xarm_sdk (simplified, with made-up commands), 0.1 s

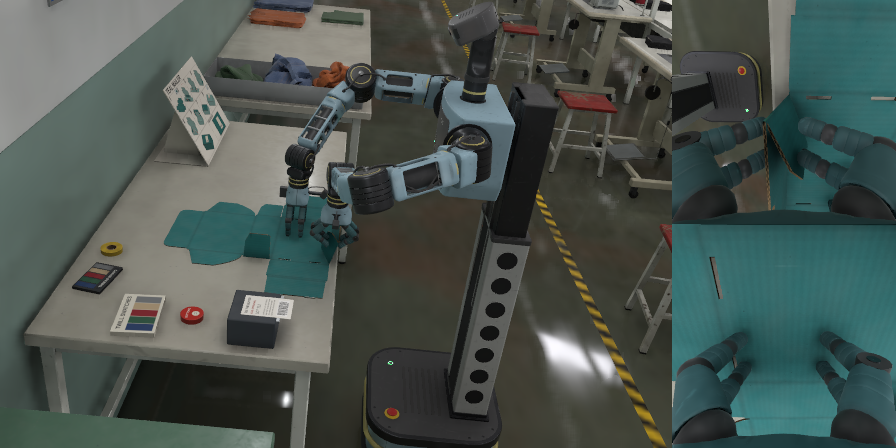R 493 -53 796, 0 0 -100, -1 100 0, 74, tips 19 -45 130, 19 45 131, -19 45 131, -19 -46 131. L 374 98 825, 0 0 -100, 100 0 0, 23, tips 19 20 109, 19 -20 109, -19 -20 109, -19 21 109. Base. Camera 362 1748 1807, 1 -88 -48, -99 -5 8
right.set_servo_cartesian([493.3, -53.1, 796.3, 179.8, 0.0, -179.6])
right.set_gripper_position(566)
right.move_thumb(18.7, -45.4, 130.4)
right.move_index(18.6, 45.2, 131.0)
right.move_middle(-18.6, 45.1, 130.8)
right.move_ring(-18.6, -46.0, 130.5)
left.set_servo_cartesian([373.7, 98.5, 825.4, 179.7, -0.1, 90.2])
left.set_gripper_position(175)
left.move_thumb(18.6, 19.7, 109.1)
left.move_index(18.6, -19.5, 109.1)
left.move_middle(-18.6, -20.0, 108.6)
left.move_ring(-18.6, 20.8, 109.5)
base.move(0.0, 0.0, 0.0)

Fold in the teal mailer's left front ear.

right.set_servo_cartesian([494.4, -54.5, 783.3, 180.1, -0.1, -180.0])
right.set_gripper_position(600)
right.move_thumb(18.7, -45.4, 131.4)
right.move_index(18.6, 49.9, 131.2)
right.move_middle(-18.6, 43.1, 131.8)
right.move_ring(-18.6, -44.6, 132.0)
left.set_servo_cartesian([379.3, 107.5, 867.2, 180.2, 1.7, 94.7])
left.set_gripper_position(216)
left.move_thumb(18.6, 22.2, 109.0)
left.move_index(18.6, -22.2, 109.4)
left.move_middle(-18.6, -24.0, 108.6)
left.move_ring(-18.6, 26.9, 108.5)
